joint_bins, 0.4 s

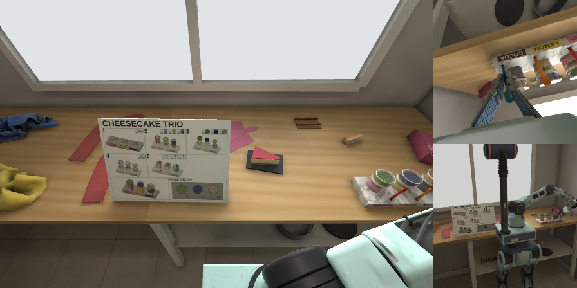R joints 72 69 -24 55 73 73 -114, 314 -654 937, 71 1 -70, -1 100 0, 7. Torso joints 399. Base. Camera -1 135 1534, 67 0 -74, 0 -100 0

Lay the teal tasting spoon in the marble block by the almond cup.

129 133 130 126 128 125 126 8 128 128 128 128
